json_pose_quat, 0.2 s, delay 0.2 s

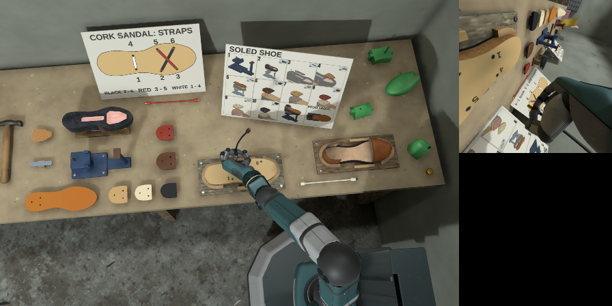R 320 -494 127, -14 -90 -42, 99 -17 3, 1, tips 18 34 106, 19 56 108, 6 45 63. Base. Camera 369 -84 1482, -2 -28 -96, -100 6 0
{"arm": {"position": [0.320, -0.494, 0.127], "rotation": [0.358, 0.650, 0.537, -0.402], "gripper": 0.001, "thumb": [0.018, 0.034, 0.106], "index": [0.019, 0.056, 0.108], "middle": [0.006, 0.045, 0.063]}, "base": [0.000, 0.000, 0.000]}

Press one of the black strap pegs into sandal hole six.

{"arm": {"position": [0.300, -0.496, 0.124], "rotation": [0.363, 0.632, 0.530, -0.434], "gripper": 0.000, "thumb": [0.019, 0.043, 0.102], "index": [0.020, 0.048, 0.103], "middle": [0.006, 0.045, 0.062]}}
